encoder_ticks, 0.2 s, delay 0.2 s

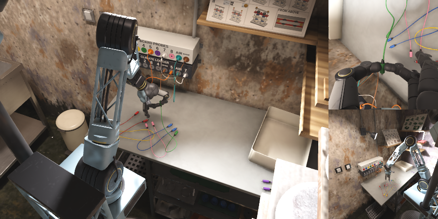R joints -5 26 20 126 -69 41 -44, 629 94 195, 35 -38 -86, -48 71 -51, 5, tips 0 -16 157, 30 94 176, 0 12 159, -30 95 177. Torso joints 595. Base. Camera -249 -486 1239, 59 37 -72, 52 -85 -2
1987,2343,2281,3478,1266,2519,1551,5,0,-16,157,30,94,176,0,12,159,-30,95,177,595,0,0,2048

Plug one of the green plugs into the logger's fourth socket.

1810,2406,2268,3388,1283,2778,1717,0,0,0,146,30,94,176,0,-15,141,-30,95,177,595,0,0,2048
